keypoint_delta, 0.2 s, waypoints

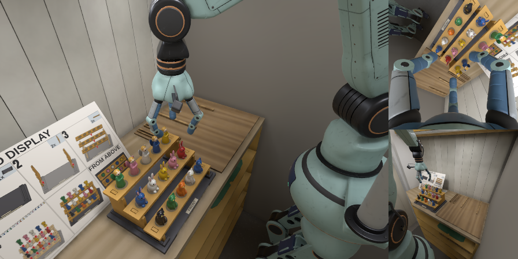R -52 341 448, -2 100 2, -94 -3 35, 70, tips 0 -43 147, 37 21 147, -37 21 146. Base. Camera 643, 0 62 78, 100 0 0

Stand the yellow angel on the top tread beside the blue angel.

R503491484505497482507503509t500500500i500500500m500500500 B500500500
